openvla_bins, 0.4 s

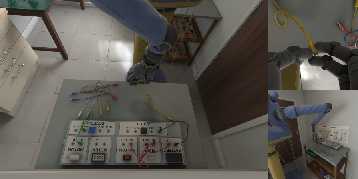R 17 -42 787, -25 43 87, -97 -9 -24, 0, tips 0 -12 159, 15 12 161, -15 1 157. Base. Camera 793, 8 -51 -86

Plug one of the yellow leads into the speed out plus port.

109 119 109 113 185 202 0 128 128 128 128 128 128 128 128 128 128 128 128
